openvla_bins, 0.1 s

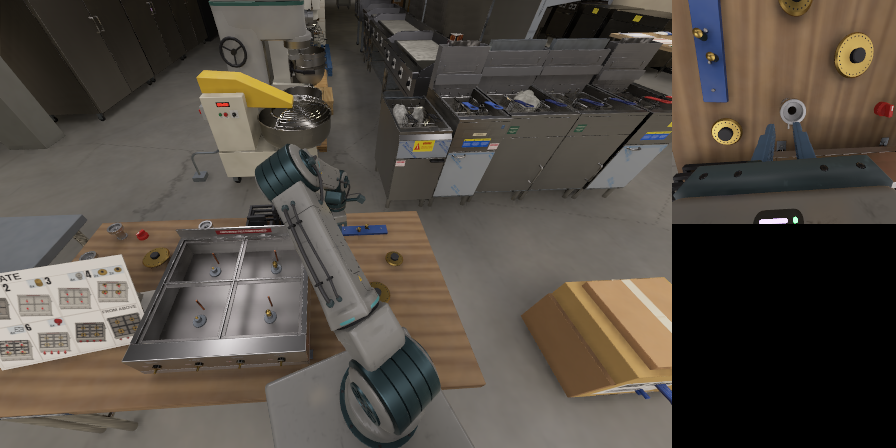R 8 37 945, 6 78 62, 20 60 -78, 25. Base. Head -21 46. Camera 855, 0 -69 -72

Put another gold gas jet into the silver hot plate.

141 120 144 132 117 121 57 128 128 128 128 128
